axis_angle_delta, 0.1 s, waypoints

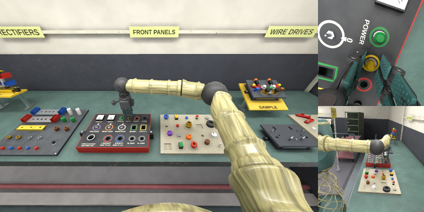R 771 54 874, 0 0 -100, 98 -21 0, 28. Base. Head -12 38. Camera 123 -18 1438, 77 -16 -61, -21 -98 0

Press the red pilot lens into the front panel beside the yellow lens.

position: -0.5 -3.4 2.4; rotation: -0.53 -0.10 -0.84 0.6
base: 0.0 0.0 0.0
head: 0.9 0.1
